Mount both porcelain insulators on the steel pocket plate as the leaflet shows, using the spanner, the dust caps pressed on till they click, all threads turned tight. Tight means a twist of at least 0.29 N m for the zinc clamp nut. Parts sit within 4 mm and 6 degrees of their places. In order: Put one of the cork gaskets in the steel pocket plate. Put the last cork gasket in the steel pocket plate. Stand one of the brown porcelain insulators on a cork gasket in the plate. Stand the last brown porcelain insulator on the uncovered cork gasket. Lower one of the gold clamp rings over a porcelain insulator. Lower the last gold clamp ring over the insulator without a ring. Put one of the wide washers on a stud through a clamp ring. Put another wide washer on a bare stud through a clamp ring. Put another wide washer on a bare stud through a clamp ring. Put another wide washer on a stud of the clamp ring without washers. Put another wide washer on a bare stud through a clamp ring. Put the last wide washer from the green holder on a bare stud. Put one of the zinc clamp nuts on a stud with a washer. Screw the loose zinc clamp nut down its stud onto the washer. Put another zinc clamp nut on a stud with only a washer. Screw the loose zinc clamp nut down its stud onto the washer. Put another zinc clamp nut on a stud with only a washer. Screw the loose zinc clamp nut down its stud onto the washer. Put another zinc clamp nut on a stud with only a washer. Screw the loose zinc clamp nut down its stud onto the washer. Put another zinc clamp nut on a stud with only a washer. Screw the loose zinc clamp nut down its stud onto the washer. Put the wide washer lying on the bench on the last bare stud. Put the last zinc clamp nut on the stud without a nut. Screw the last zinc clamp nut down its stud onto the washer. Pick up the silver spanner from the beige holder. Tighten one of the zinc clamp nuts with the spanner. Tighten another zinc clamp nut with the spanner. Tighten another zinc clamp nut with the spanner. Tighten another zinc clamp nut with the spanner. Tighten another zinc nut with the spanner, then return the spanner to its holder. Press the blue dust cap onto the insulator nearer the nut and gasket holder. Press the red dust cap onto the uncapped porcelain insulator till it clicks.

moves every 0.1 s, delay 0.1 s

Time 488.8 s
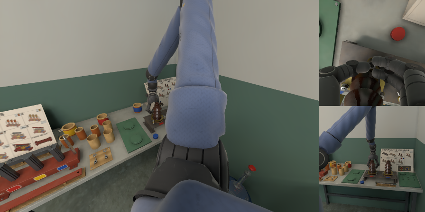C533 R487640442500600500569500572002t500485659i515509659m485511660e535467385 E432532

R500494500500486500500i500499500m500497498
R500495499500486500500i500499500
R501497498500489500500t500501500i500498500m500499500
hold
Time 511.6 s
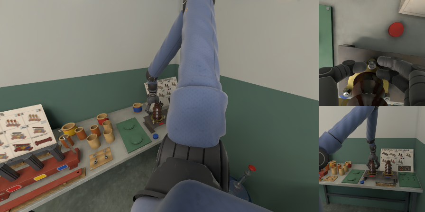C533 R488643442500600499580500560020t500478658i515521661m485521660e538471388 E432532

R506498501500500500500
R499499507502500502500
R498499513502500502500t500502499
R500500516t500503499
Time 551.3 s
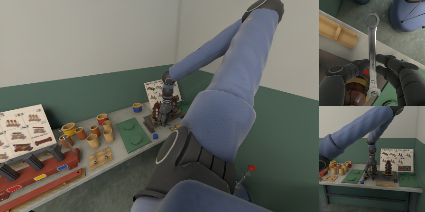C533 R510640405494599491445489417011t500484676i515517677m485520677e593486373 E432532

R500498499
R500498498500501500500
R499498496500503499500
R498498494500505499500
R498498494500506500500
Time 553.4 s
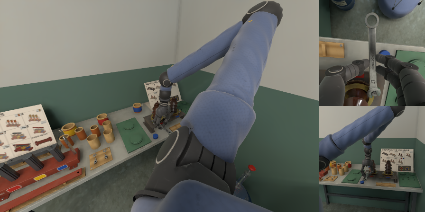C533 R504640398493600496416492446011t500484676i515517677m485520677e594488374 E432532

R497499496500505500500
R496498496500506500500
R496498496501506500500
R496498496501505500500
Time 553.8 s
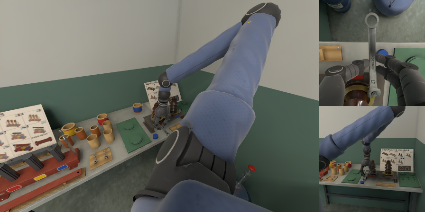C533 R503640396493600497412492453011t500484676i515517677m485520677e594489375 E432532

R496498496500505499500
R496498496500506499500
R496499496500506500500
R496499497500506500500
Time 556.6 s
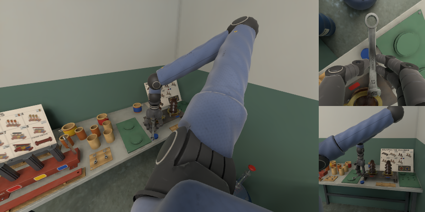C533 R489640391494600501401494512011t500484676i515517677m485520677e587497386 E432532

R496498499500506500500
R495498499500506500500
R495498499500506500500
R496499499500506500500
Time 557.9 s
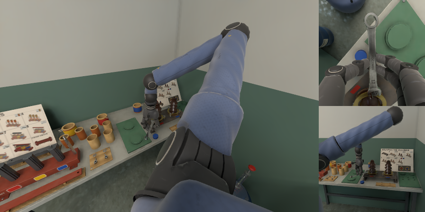C533 R484640392495600502405494532011t500484676i515517677m485520677e584500390 E432532

R497498499500504500500
R496499499500505500500i500478490m500480491
R496499500500506500500
R496498500500506500500
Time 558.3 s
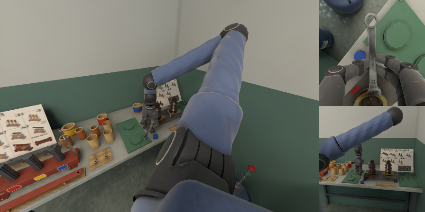C533 R483640392495600503408494538011t500484676i515517677m485520677e582502391 E432532

R496498500500506500500
R496498500500506500500
R496498500500506500500
R496498500500506500500
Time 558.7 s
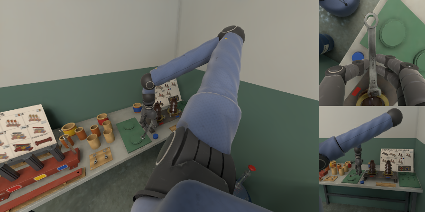C533 R481640393495600503411494545011t500484676i515517677m485520677e581504393 E432532

R496498500500506500500
R496498500500506500500
R496498500500506500500
R496498501501506500500
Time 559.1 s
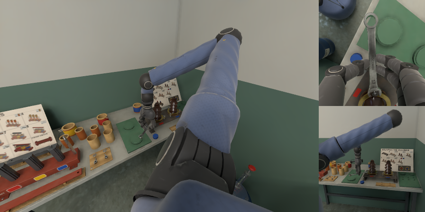C533 R479640393495600503416494554011t500484676i515517677m485520677e580506394 E432532

R496499501501505500500
R496499501500505500500
R497498501500506500500
R497498501500506500500
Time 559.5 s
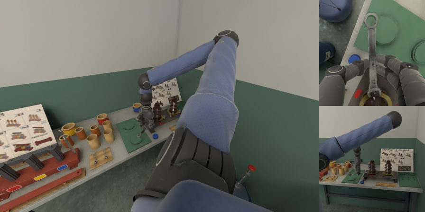C533 R477640394496600504420494560011t500484676i515517677m485520677e578507396 E432532

R496498501500506500500
R496498501500506500500
R497498501500506500500
R497498501501506500500
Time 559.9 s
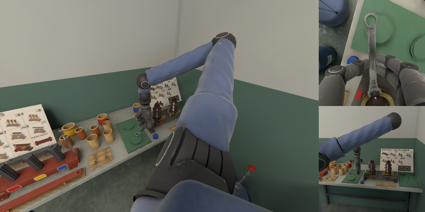C533 R475640396496600504426495567011t500484676i515517677m485520677e577509398 E432532

R497498501501506500500
R497499502500506500500
R497498502500506500500
R497498502500506500500
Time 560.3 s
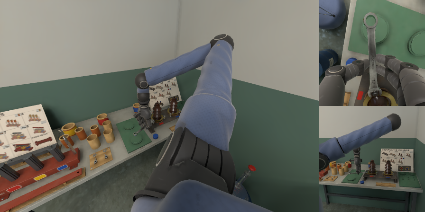C533 R473640397496600504432494573011t500484676i515517677m485520677e576511399 E432532

R497498502500506500500
R497498502501506500500
R497498502501505500500
R497498502500506500500
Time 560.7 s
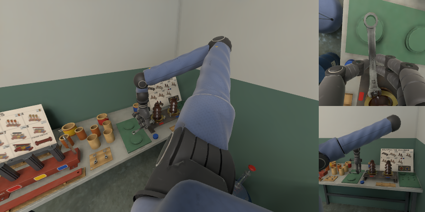C533 R472640398497600505438494578011t500484676i515517677m485520677e574513400 E432532

R497498502500506500500
R497498502500506500500
R498498502500506500500
R498498502500506500500
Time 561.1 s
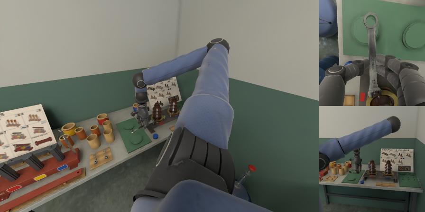C533 R470640399497600505446494584011t500484676i515516677m485520677e573515402 E432532

R498498503501506500500
R498498503501506500500
R498499503500506500500
R498499503500506500500
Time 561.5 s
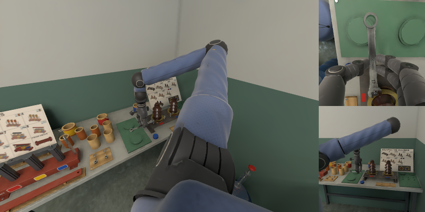C533 R469640401497600505453494588011t500484676i515516677m485520677e573517403 E432532

R498498503500506500500
hold
R500498500501502500500
hold
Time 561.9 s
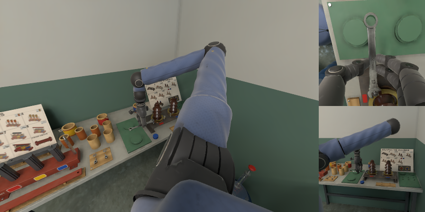C533 R468640402498600505458494591011t500484676i515516677m485520677e572518403 E432532

R501498499
hold
R502498497501499501500
R502498495503497502500
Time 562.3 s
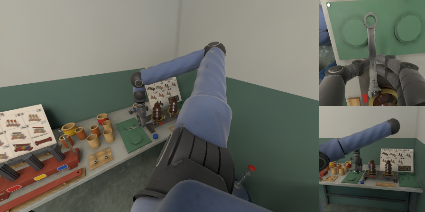C533 R468640402497600506458493590011t500484676i515516677m485520677e572518403 E432532

R498498491504497502500
R492498486
R499498480500489500500
R513499474500475500500
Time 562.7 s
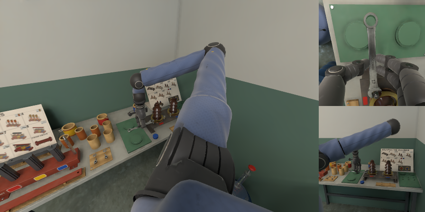C533 R467640397495599509449490586011t500484676i515517677m485520677e572518403 E432532

R526498474500466500500
R534496477500462501500
R537497483499461501500
R538497490499462500500
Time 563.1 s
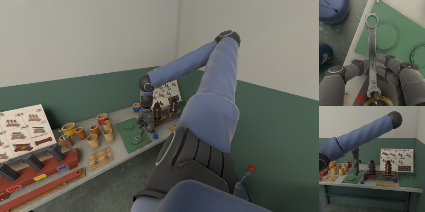C533 R480640387491599505412489545011t500484676i515517677m485520677e583503391 E432532

R537498496500463500500
R537498501500464501500
R536497505499465501500
R535497510500465500500
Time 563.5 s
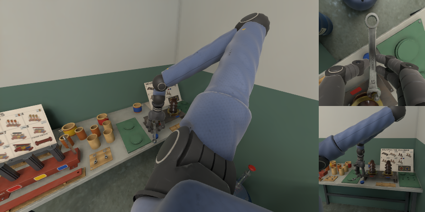C533 R496640388489599499401489491011t500484676i515517677m485520677e595492377 E432532

R533498514500465500500
R530498519500465500500
R528498523501464500500
R525498527501464500500
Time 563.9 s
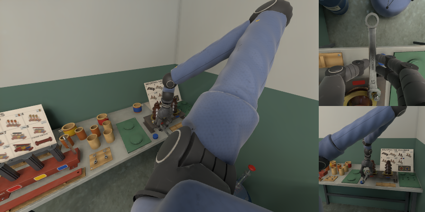C533 R510640396491599493420489441011t500484676i515517677m485520677e599486369 E432532

R519498523500470499500
R513498518500478499500
R506498509501488500500
R502498502
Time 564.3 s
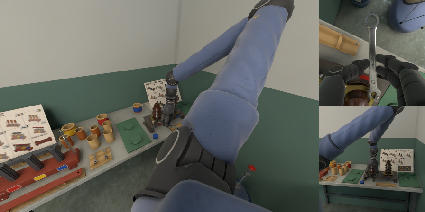C533 R516640404494599491445489417011t500484676i515517677m485520677e596484369 E432532

hold
hold
hold
R498498500500499499500
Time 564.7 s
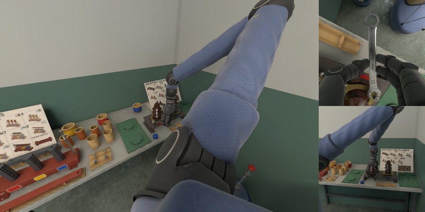C533 R516640404494599491445489417011t500484676i515517677m485520677e596484369 E432532

R496498501500498499500
R495499502
R495499501500499500500
R496498500
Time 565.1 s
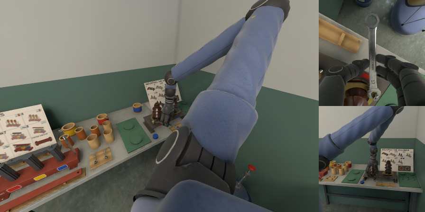C533 R514640405495599491447489416011t500484676i515517677m485520677e594485371 E432532

R497498499
R497498499
R496498500
R495499500
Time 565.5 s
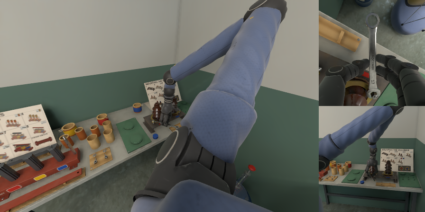C533 R513640406495599491447489416011t500484676i515517677m485519677e594485372 E432532

R494499500
R494498500
R495498500
Rm500481493
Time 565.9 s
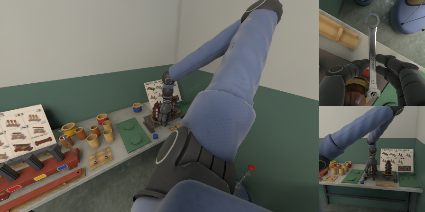C533 R511640406495599491447490416011t500484676i515517677m485519677e593486374 E432532

hold
hold
hold
R499498498500501500500
R499498497500503500500
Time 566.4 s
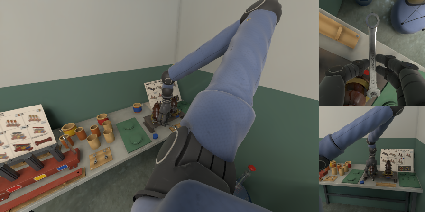C533 R510640406495599491446489417011t500484676i515517677m485519677e593486374 E432532

R498498495501505500500
R498498494501505500500
R497498494500505500500
R497498494500506500500
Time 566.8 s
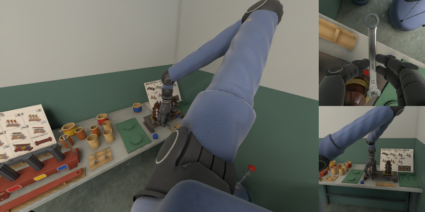C533 R509640404495600492439490421011t500484676i515517677m485519677e593487374 E432532

R497498494500506500500
R497498495500506500500
R497499495500505500500
R497498495500505500500
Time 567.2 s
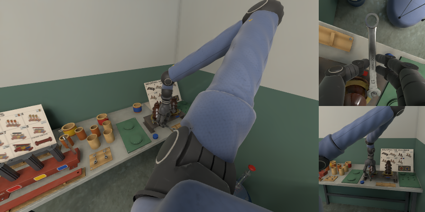C533 R508640402494600492433490427011t500484676i515517677m485519677e594487374 E432532

R497498495501506500500
R497498494501506500500
R496498494500505500500
R496498495500505500500
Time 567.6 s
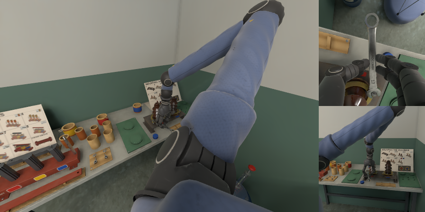C533 R507640401494600494427491432011t500484676i515517677m485519677e595487373 E432532

R497499495500506500500
R497498495500506499500
R496498495500506499500
R496499495500506500500
